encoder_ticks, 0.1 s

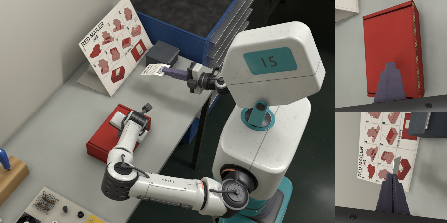R joints 48 77 -86 132 -31 -59 17, 520 -310 149, 98 -1 -21, -21 1 -98, 0. L joints 106 29 -117 107 -106 47 -3, 528 38 116, 41 -29 -87, -91 -6 -41, 0. Torso joints 393. Base. Camera -9 868 1477, 25 -58 -78, -89 -46 6
2596,2927,1065,3546,1695,1379,2243,0,3257,2372,722,3260,845,2581,2009,0,393,0,0,2048

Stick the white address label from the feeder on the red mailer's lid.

2592,2812,1064,3565,1719,1266,2167,0,3219,2385,773,3143,1060,2556,1778,1,392,0,0,2048
